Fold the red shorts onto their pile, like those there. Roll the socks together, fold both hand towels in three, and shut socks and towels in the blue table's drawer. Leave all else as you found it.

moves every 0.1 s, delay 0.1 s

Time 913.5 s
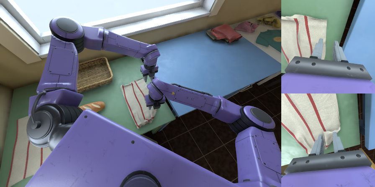C562 R513650302500600500598500520029e590594267 L508647351500600500593500536032e434558332 E526562

R497523496500504500500
R499520498
R500516499
hold
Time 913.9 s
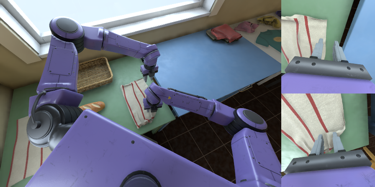C562 R512657300501600500599500514029e588599266 L508647351500600500593500536032e434558332 E526562

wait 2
R500500500500500500492
hold
R500501500
hold
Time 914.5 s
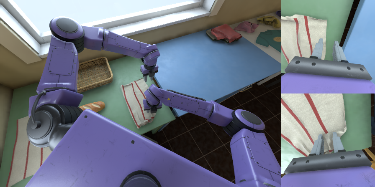C562 R511659300500600500599500513029e588599266 L508647351500600500593500536032e434558332 E526562

hold
R500500500
hold
hold
R500500500500500500493
